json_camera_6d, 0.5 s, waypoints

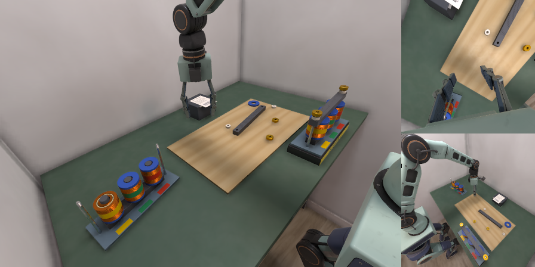R -2 -79 663, 9 77 63, 100 -7 -5, 72. Base. Camera 1276, -9 -82 -57
{"arm": {"position": [-0.002, -0.079, 0.663], "rotation": [-0.004, -0.630, 0.777, 0.996, -0.070, -0.051], "gripper": 0.072}, "base": [0.000, 0.000, 0.000]}

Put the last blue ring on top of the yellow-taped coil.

{"arm": {"position": [0.124, -0.167, 0.786], "rotation": [0.007, -0.657, 0.754, 0.996, -0.065, -0.067], "gripper": 0.072}, "base": [0.000, 0.000, 0.000]}
